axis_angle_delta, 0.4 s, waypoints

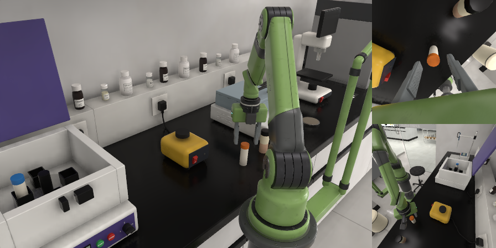R 299 -282 91, 0 0 -100, -68 -73 0, 58. Camera -243 508 654, 65 -60 -47, -68 -73 0

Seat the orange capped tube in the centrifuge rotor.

position: 0.1 0.1 -3.2
